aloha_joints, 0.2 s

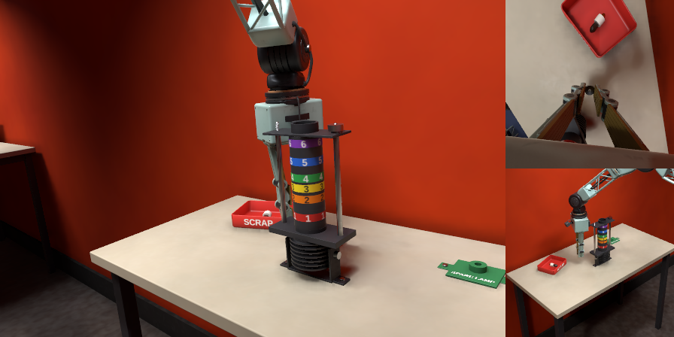R joints -19 64 67 0 49 -44, 971 320 75, 1 0 -100, 89 -45 1, 23. Torso joints 153. Camera 296 -209 378, 70 67 -22, 67 -73 -9
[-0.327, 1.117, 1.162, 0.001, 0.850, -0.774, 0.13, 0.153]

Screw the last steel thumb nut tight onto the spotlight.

[-0.328, 1.058, 1.148, -0.004, 0.934, -0.893, 0.00, 0.153]
